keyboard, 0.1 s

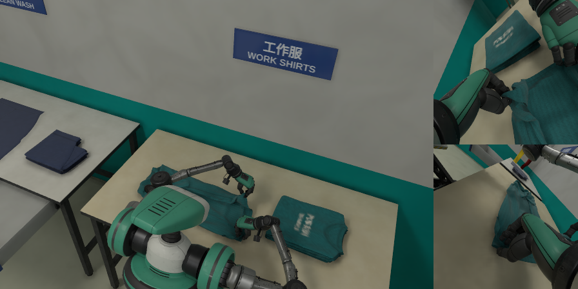R 140 1516 1108, -18 98 8, -86 -19 48, 14, tips 15 20 125, 21 50 125, 3 47 125, -12 49 122, -27 51 109. L 177 1445 1303, 1 100 4, -97 0 26, 0, tips 15 -36 123, 21 -49 125, 5 -44 124, -12 -47 122, -28 -49 109. Base. Camera 2336, 1 65 76, 100 -2 0

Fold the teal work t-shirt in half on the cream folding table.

R> x14 thumb 0 3 0 index 0 -1 0
